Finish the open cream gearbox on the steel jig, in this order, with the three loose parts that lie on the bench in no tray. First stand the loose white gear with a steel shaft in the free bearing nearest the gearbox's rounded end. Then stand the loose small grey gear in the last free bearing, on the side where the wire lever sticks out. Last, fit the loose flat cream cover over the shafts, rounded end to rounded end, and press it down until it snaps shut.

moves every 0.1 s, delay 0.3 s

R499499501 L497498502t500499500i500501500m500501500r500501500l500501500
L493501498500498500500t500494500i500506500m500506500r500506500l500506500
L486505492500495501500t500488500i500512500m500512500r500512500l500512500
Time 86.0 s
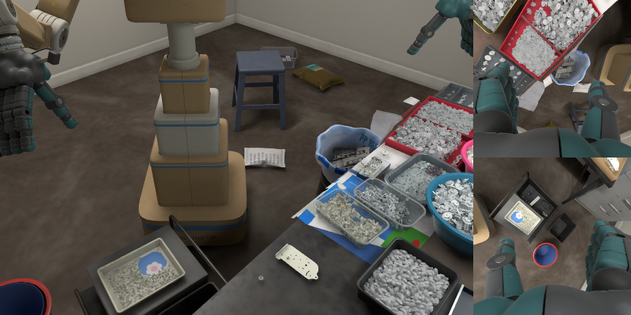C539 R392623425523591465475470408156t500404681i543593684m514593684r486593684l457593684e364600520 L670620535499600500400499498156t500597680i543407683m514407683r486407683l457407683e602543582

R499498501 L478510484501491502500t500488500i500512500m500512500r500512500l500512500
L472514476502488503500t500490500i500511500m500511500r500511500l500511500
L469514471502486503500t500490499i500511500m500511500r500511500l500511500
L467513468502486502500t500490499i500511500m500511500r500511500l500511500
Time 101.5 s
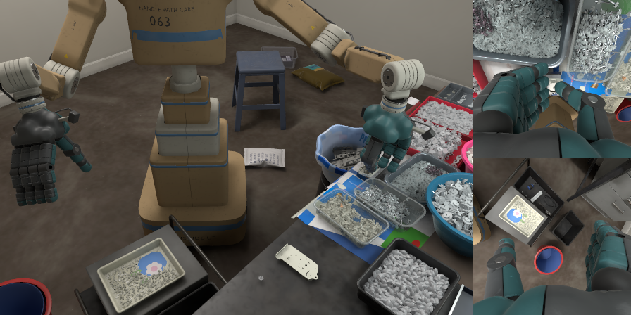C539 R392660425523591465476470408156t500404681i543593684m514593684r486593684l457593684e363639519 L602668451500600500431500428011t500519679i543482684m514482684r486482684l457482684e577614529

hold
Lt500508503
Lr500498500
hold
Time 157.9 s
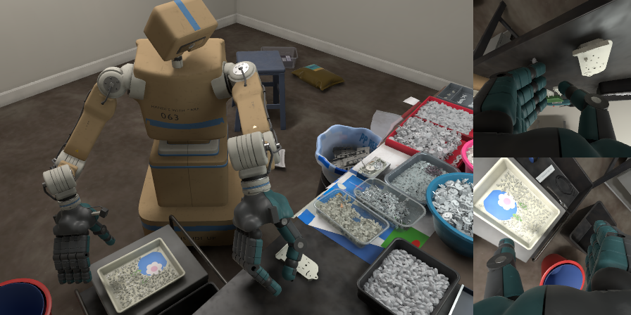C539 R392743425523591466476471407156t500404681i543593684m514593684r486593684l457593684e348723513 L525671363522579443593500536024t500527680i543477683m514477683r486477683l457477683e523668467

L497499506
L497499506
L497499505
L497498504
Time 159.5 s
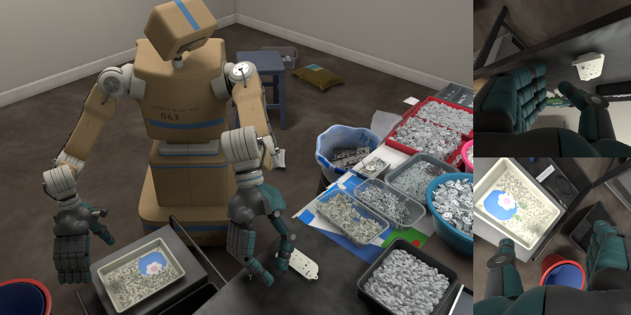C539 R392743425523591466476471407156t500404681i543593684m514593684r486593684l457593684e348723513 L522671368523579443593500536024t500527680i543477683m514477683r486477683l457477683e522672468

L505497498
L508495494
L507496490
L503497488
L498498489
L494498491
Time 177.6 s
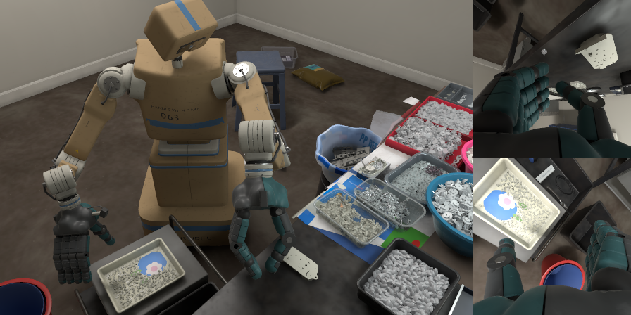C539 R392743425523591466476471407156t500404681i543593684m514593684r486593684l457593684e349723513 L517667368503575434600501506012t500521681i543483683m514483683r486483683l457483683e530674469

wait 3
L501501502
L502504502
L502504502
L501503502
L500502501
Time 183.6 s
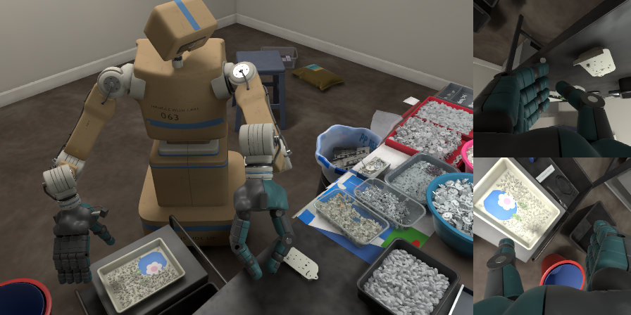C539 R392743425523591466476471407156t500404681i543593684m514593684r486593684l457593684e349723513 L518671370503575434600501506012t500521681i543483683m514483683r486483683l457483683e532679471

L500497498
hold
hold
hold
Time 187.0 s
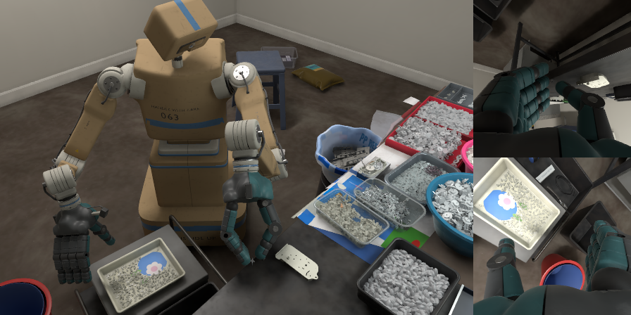C539 R392743425523591466476471407156t500404681i543593684m514593684r486593684l457593684e349723513 L513677382507575434600496506012t500521681i543483683m514483683r486483683l457483683e531690474

L501501500
hold
hold
hold
hold
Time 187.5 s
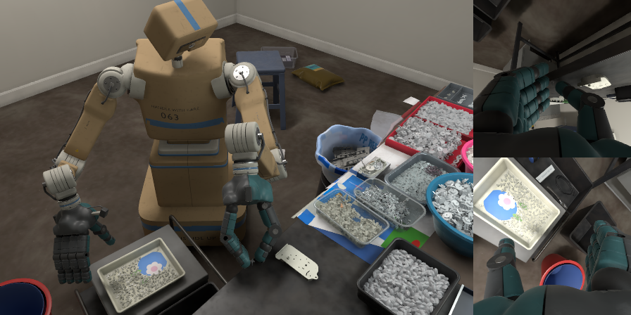C539 R392743425523591466476471407156t500404681i543593684m514593684r486593684l457593684e349723513 L513678382507574434600496506012t500521680i543483683m514483683r486483683l457483683e530691475

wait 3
L499500501500501498500
L498499500500502495500
L498499500500504492500
L499499501499505491500
L499499502499505490500
L500499502499504490500
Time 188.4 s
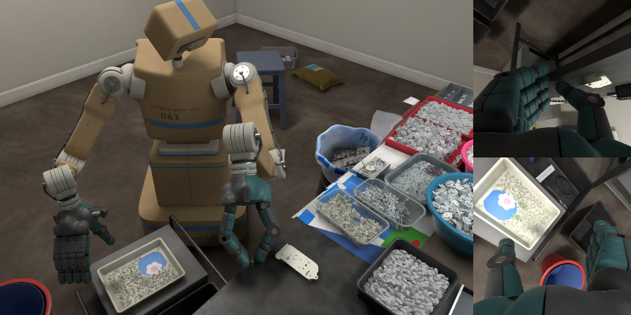C539 R392743425523591466476471407156t500404681i543593684m514593684r486593684l457593684e349724513 L512678381509574434600492504012t500521680i543483683m514483683r486483683l457483683e528691474

L500499502
hold
L502498501500500500500
hold
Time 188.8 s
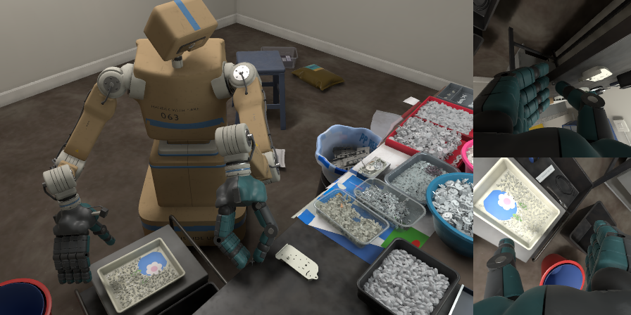C539 R392743425523591466476471407156t500404681i543593684m514593684r486593684l457593684e349723513 L512679381514572432598479498012t500521680i543483683m514483683r486483683l457483683e525694475

hold
hold
hold
hold
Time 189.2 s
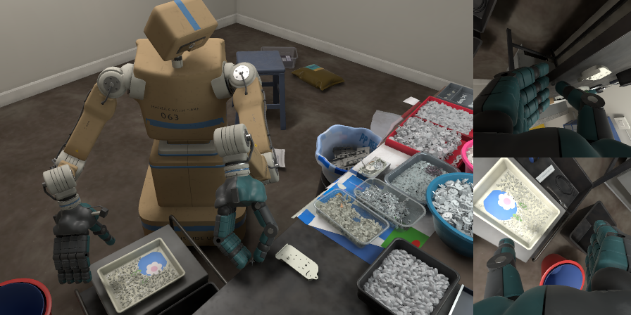C539 R392743425523591466476471407156t500404681i543593684m514593684r486593684l457593684e349723513 L512679382515572432597476497012t500521680i543483683m514483683r486483683l457483683e524694475

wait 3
Lt500495500i500505500m500505500r500505500l500505500
hold
Lt500495500i500505500m500505500r500505500l500505500
Lt500495500i500505500m500505500r500505500l500505500
Lt500495500i500505500m500505500r500505500l500505500
Lt500495500
Lt500498499i500501500m500501500r500501500l500501500
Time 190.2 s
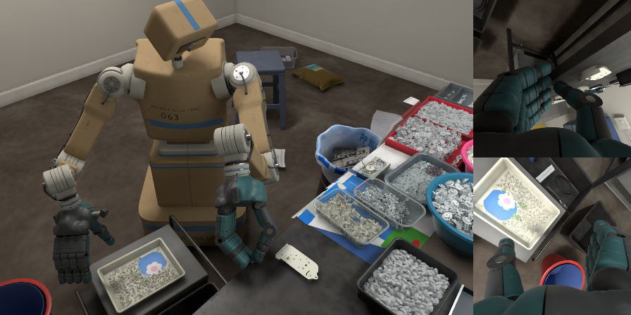C539 R392743425523591466476471407156t500404681i543593684m514593684r486593684l457593684e349723513 L512679382515572432597476497002t500516680i543488683m514488683r486488683l457488683e524694475

Lt500496498i500501499m500501499r500501499l500501499
Lt500498498
Lt500498500i500501500r500501500l500501500
Lm500501500
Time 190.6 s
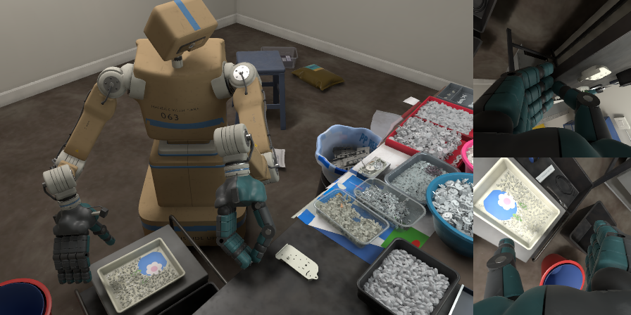C539 R392743425523591466476471407156t500404681i543593684m514593684r486593684l457593684e349723513 L512679382515572432597476497000t500513680i543492684m514492684r486492684l457492684e524694475

hold
hold
hold
L500499501t500498499m500502499
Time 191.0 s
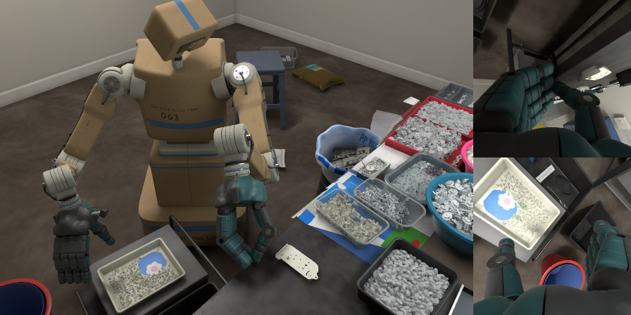C539 R392743425523591466476471407156t500404681i543593684m514593684r486593684l457593684e349723513 L512679382515572432597476497000t500512680i543492683m514492683r486492683l457492683e524694475

hold
hold
L501497501
L501496501
L502495500
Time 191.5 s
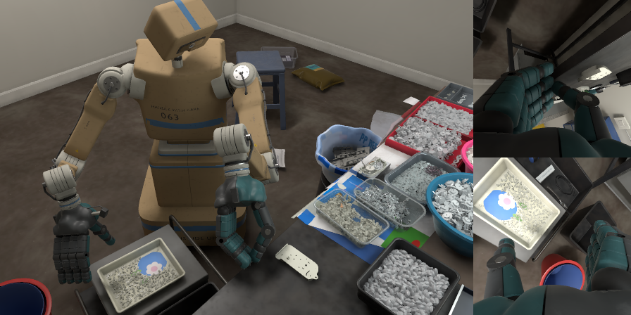C539 R392743425523591466476471407156t500404681i543593684m514593684r486593684l457593684e349723513 L512679382515572432597476497000t500512680i543492683m514492683r486492683l457492683e524694475

L502495500
hold
L501498501
hold
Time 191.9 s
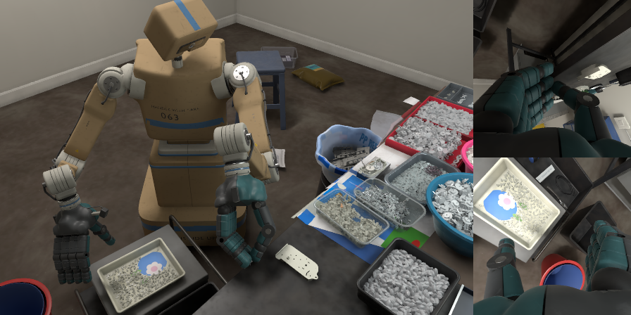C539 R392743425523591466476471407156t500404681i543593684m514593684r486593684l457593684e349723513 L512678381515572432597476497000t500512680i543492684m514492684r486492684l457492684e524693475

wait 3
Li500502499r500502499l500502499
hold
Lt500498499
L502496500i500501500r500501500l500501500
L505490497
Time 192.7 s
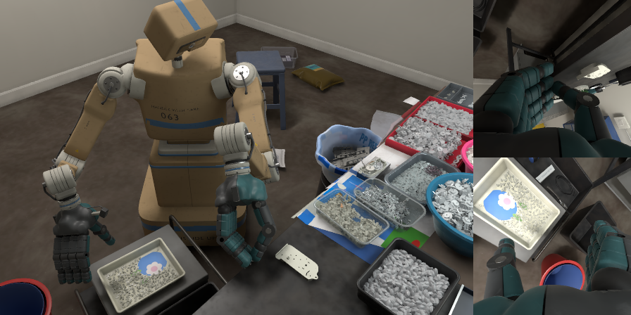C539 R392743425523591466476471407156t500404681i543593684m514593684r486593684l457593684e349723513 L512678381515572432597476497000t500512680i543492683m514492683r486492683l457492683e525693474

L509484494
L511484491t500497499m500502499
L511487491
L510489492t500496499i500503499r500503499l500503499
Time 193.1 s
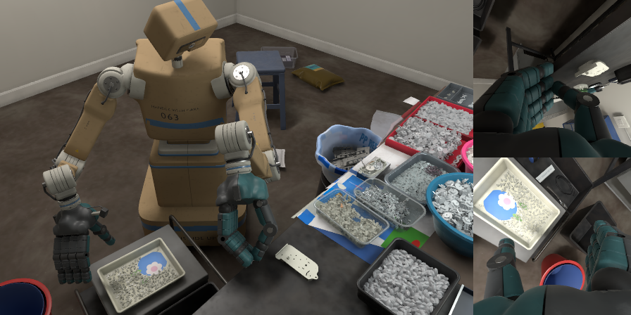C539 R392743425523591466476471407156t500404681i543593684m514593684r486593684l457593684e349723513 L513675380515572432597476497000t500511680i543492683m514492683r486492683l457492683e525691474

hold
Lt500497499
Lm500501500
hold
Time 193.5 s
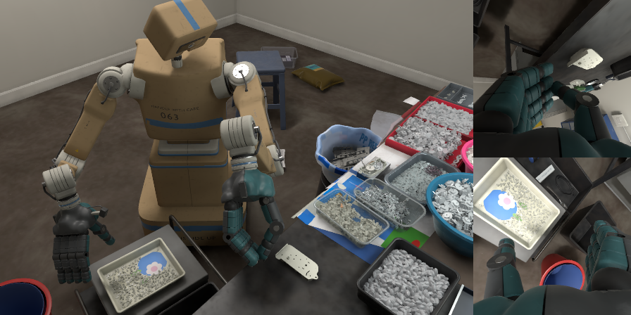C539 R392743425523591466476471407156t500404681i543593684m514593684r486593684l457593684e349723513 L516671377515572433597477497000t500510680i543492684m514492684r486492684l457492684e527685472

R500494501 L501496501
R500490500e506494499 L501491502i500502499e497493502
R500485500499500500500e508489500 L501484502499500500500t500498499e497487504
R500481501e509486501 L500479502t500499500i500501500e496482505
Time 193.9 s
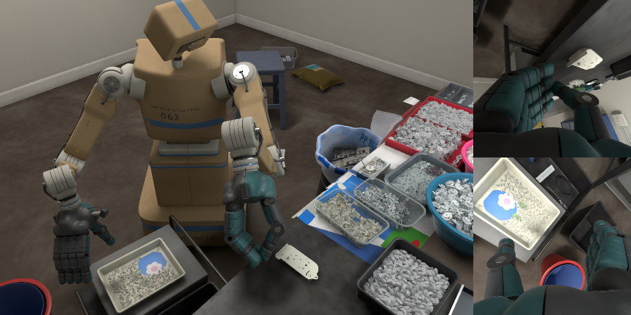C539 R392743425523591466476471407156t500404681i543593684m514593684r486593684l457593684e349724513 L517671377515572432597476497000t500510680i543493683m514493683r486493683l457493683e527685472

R500480502e510484501 L500481502e496480505
R501477501e511481499 L500477501e496476505
R501473501e510479498 L500473502499500500500t500498499e496473505
R500471501e509477498 L500471502e496472504
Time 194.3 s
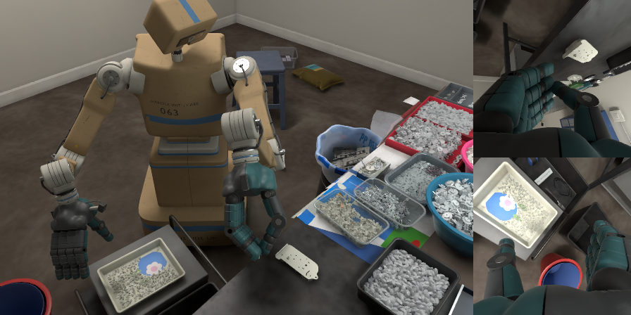C539 R392736425523591465475471408156t500404681i543593684m514593684r486593684l457593684e349719513 L517664377516571431597476497000t500510680i543493684m514493684r486493684l457493684e527680473

R500475501e509479499 L501475501e496473505
R500477501e510480500 L501477501e496474505
R500478500e510480500 L501478502e496475505
R500476500499500501500e509479500 L501477502e496474505
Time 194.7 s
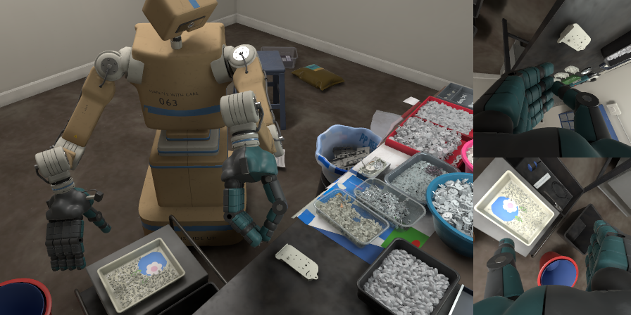C539 R392726425523591465475471408156t500404681i543593684m514593684r486593684l457593684e351709514 L516654377516571431597476497000t500510680i543493684m514493684r486493684l457493684e526668475

R501476501e509479500 L501477501e496474505
R501478501e509479500 L500479501e496475505
R500478501500500500500e508478500 L500478502e496474505
R500477501e507478500 L501477502e496473504
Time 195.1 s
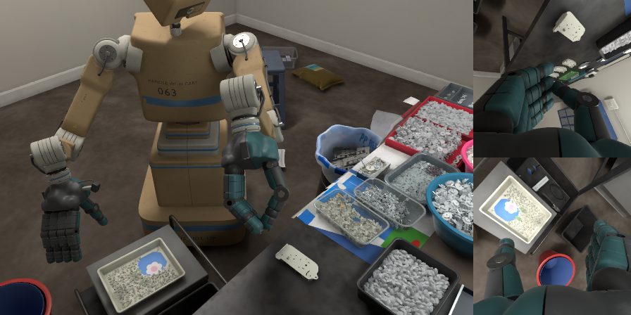C539 R392716425523591465476470408156t500404681i543593684m514593684r486593684l457593684e354699515 L517644377516571431597476497000t500510680i543493684m514493684r486493684l457493684e525657478

R501477501e508478499 L501477501e496474504
R501479501e508479500 L501480501e496475504
R500478501e507478500 L501479501e496474504
R500477501e507477500 L501478502e496473504
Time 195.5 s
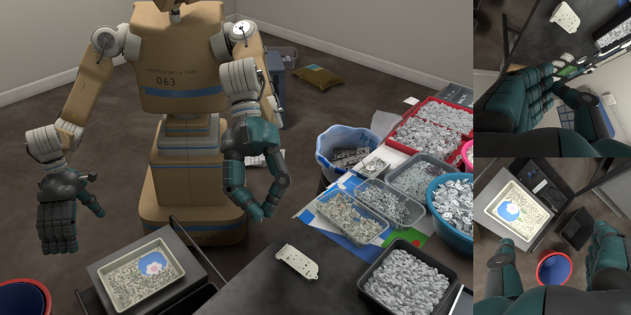C539 R392706425523591465476470408156t500404681i543593684m514593684r486593684l457593684e356690516 L516634377516571431597476497000t500510680i543493684m514493684r486493684l457493684e524646480

R500476501e507477499 L500477502e496473504
R501477501e507477498 L500477501e496472503
R501478501e507478499 L500478501e496473503
R501478501e507477499 L501479502e496473503
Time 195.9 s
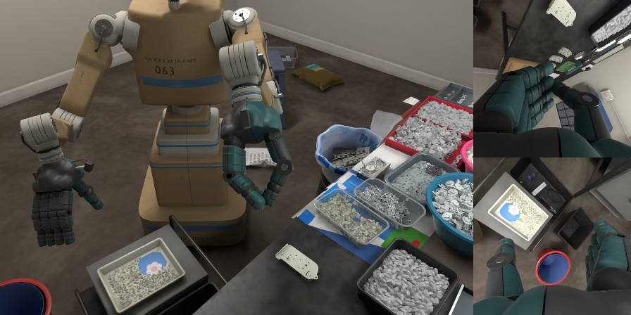C539 R392697425523591465476470408156t500404681i543593684m514593684r486593684l457593684e358680517 L517626377516571431597476497000t500510680i543493684m514493684r486493684l457493684e523635482

R500478501e506477499 L501478502e497473503
R500478501e506477499 L501478502e496472503
R500477502e506476498 L501478501e496471503
R501475501500500500500e506475498 L501477501500500500500e496470502
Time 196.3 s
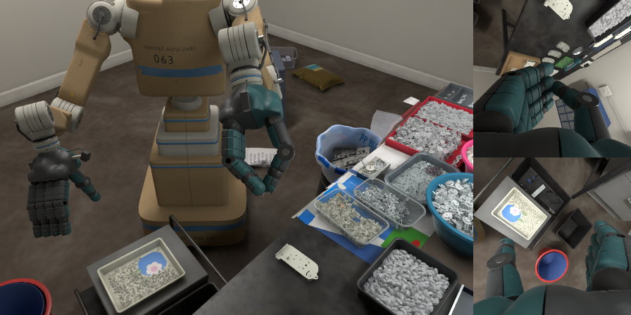C539 R392688425523591465476470408156t500404681i543593684m514593684r486593684l457593684e359670517 L516617377516571431597476497000t500510680i543493684m514493684r486493684l457493684e522625484

R501477501e506476498 L501478502e496471502
R500477501e506476498 L500477502e496472502
R500478501e505477498 L500478502e496472502
R501478501e506477498 L500479502e496472502
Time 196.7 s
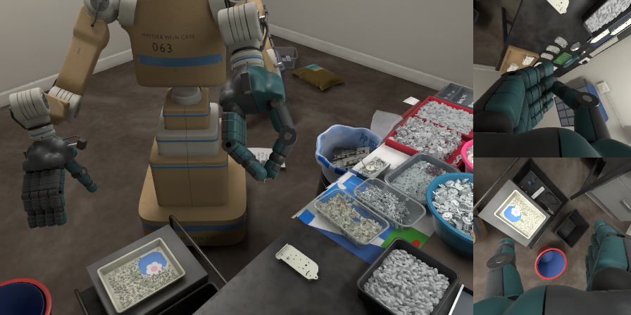C539 R392679425523591465476471408156t500404681i543593684m514593684r486593684l457593684e360660518 L517607377516571431597476497000t500510680i543493684m514493684r486493684l457493684e522614486

R501479501e506477498 L501480501e497472502
R500480501e506477499 L501481501e497474502
R500485502e506480499 L501485502e497477502
R501489502e505485498 L501489502500500500500e497483501
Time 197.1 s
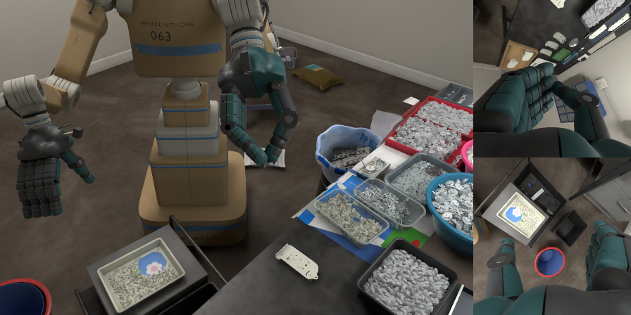C539 R392670425523591465476471408156t500404681i543593684m514593684r486593684l457593684e362650519 L516599377516571431597476497000t500510680i543493684m514493684r486493684l457493684e521603487

R501493502e504492497 L501494502
R500496501
R500497501500500500500
R500497501
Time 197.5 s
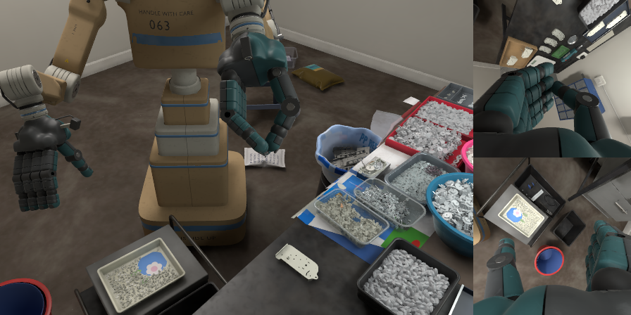C539 R392665425523591465476471408156t500404681i543593684m514593684r486593684l457593684e363643520 L516593377516571432597476497000t500510680i543493684m514493684r486493684l457493684e521595488

L501496502
hold
L501498502500497504500
L501498502496483517500
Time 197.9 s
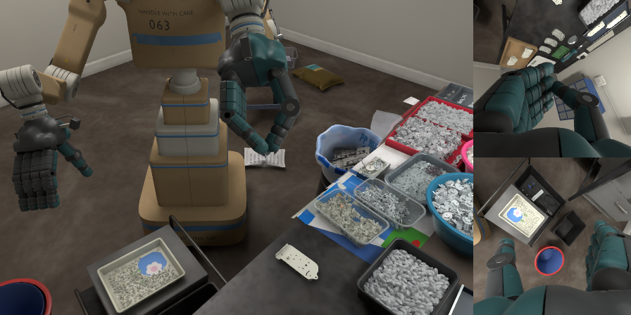C539 R392665425523591465476471407156t500404681i543593684m514593684r486593684l457593684e363642520 L516594377516571432597476497000t500510680i543493684m514493684r486493684l457493684e521595488

L501498502493468530500i500502499
L500498502492462536500
L500497502492462537500t500497499m500502499
L501498502491462537500r500502499l500502499
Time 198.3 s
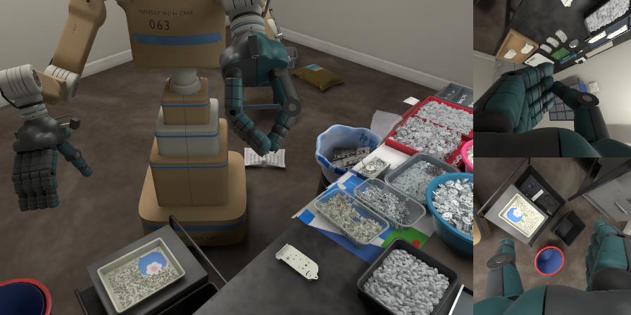C539 R392665425523591465476471408156t500404681i543593684m514593684r486593684l457593684e363642520 L517593377515571432599487509000t500510680i543493684m514493684r486493684l457493684e521595488

L502498502492466533500
L501499502496480519500
L501498502499493506500
L500498502
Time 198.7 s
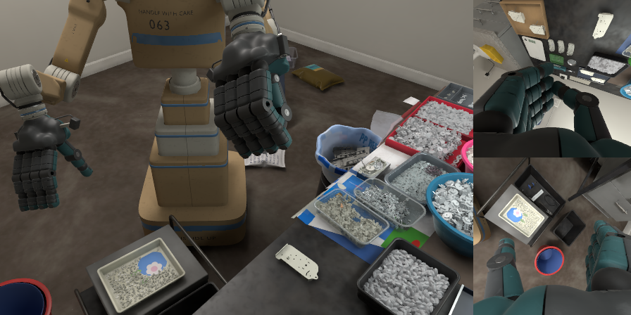C539 R392665425523591465476471408156t500404681i543593684m514593684r486593684l457593684e363642520 L517593377515571432564546562000t500510680i543493683m514493683r486493683l457493683e521594488

hold
L502498504
L510500512
L517501520
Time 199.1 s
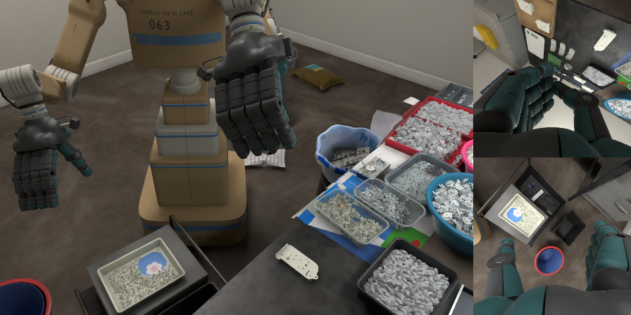C539 R392665425523591465476471408156t500404681i543593684m514593684r486593684l457593684e363642520 L517593377516572432550553568000t500510680i543493683m514493683r486493683l457493683e521594488

L520502522
L517501519
L511501512500500501500
hold
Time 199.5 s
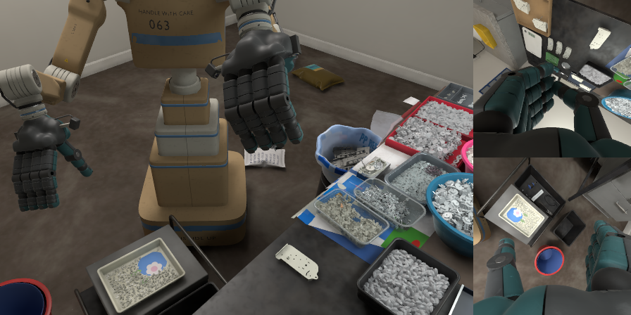C539 R392665425523591465476471407156t500404681i543593684m514593684r486593684l457593684e363642520 L521594382516571432551554568000t500510680i543493683m514493683r486493683l457493683e524598490

hold
hold
L500498502497483515500
L500498502493467531500
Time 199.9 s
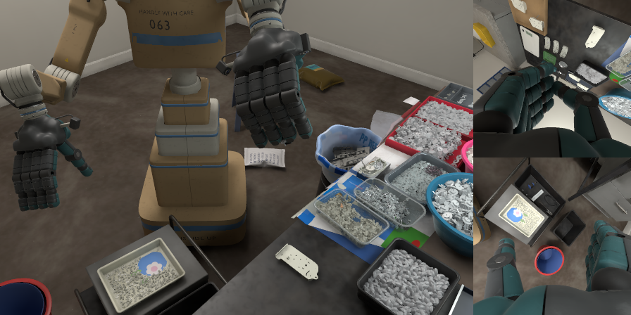C539 R392665425523591465476471408156t500404681i543593684m514593684r486593684l457593684e363642520 L525595386515571432550554567000t500510680i543493683m514493683r486493683l457493683e530603492

L500498502491462536500
L501498501491462537500
L501498501491462537500
L501498502492464534500
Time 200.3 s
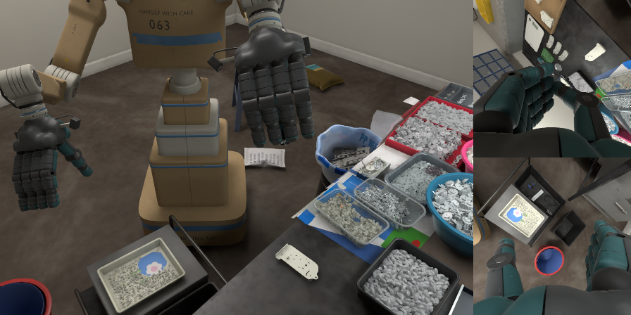C539 R392665425523591465476471408156t500404681i543593684m514593684r486593684l457593684e363642520 L525595386516572432509568573000t500510680i543493683m514493683r486493683l457493683e529602492

L500498502495477522500
hold
hold
hold
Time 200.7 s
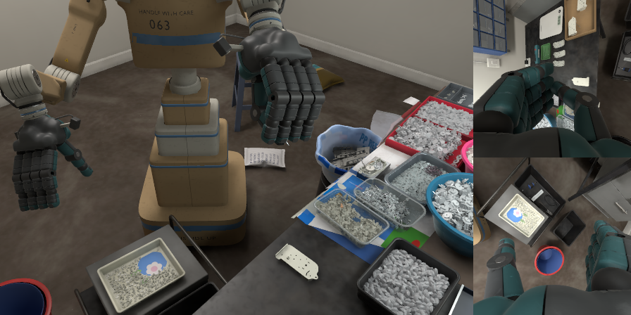C539 R392665425523591465476471408156t500404681i543593684m514593684r486593684l457593684e363642520 L525595386516571432439561550000t500510680i543493683m514493683r486493683l457493683e529602492

L501499502497484515500
L501499502493468531500
L500498501491462536500
L500498501491461537500
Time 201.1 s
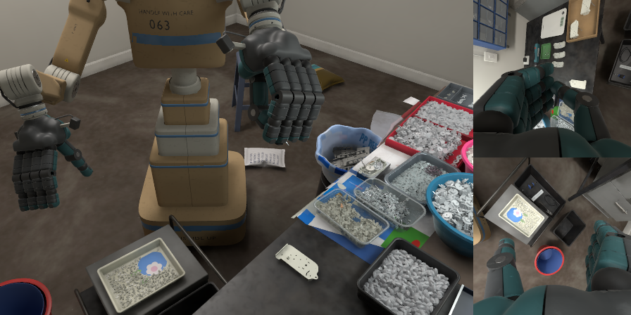C539 R392665425523591465476471408156t500404681i543593684m514593684r486593684l457593684e363642520 L525595386515571432433558546000t500510680i543493683m514493683r486493683l457493683e529602492

L500498502492462537500
L501498502492462537500
L501498502491461537500
L500498502492464534500
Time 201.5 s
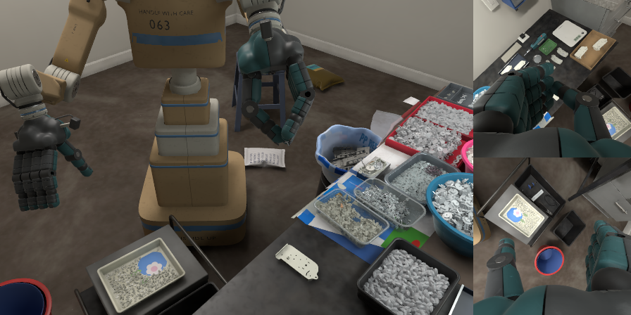C539 R392665425523591465476471408156t500404681i543593684m514593684r486593684l457593684e363642520 L525595386515571432401513491000t500510680i543493683m514493683r486493683l457493683e529602492

L500499501495478521500
hold
hold
L500498502
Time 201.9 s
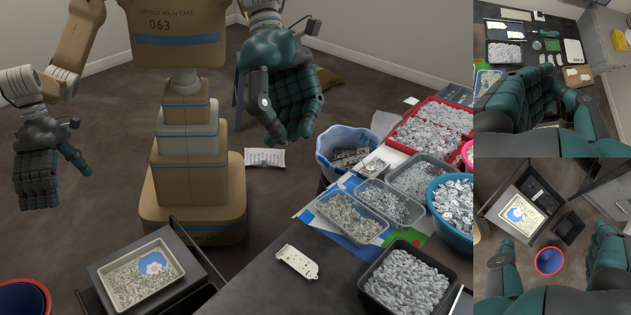C539 R392665425523591465476471408156t500404681i543593684m514593684r486593684l457593684e363642520 L525595386515571432427462444000t500510680i543493683m514493683r486493683l457493683e529602492

L500498502500500500500
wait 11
L510505503500499500500
L522512504500499501500
L533520506500498502500
